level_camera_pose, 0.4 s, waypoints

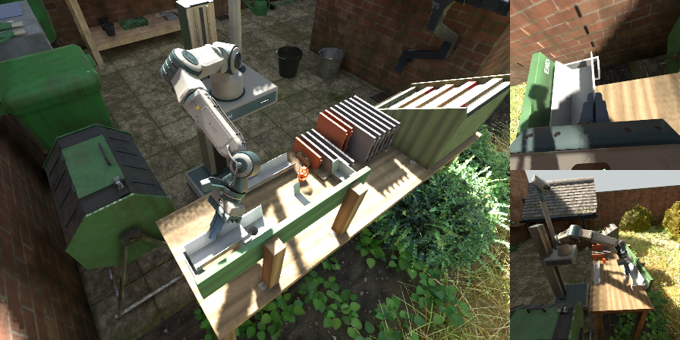R -116 712 378, -42 74 -52, -57 23 79, 2. Base. Camera 965, 1 75 66, 100 -1 0
R471678345458574448443523579002 B500500500

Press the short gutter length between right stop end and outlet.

R469682344458574448444523579000
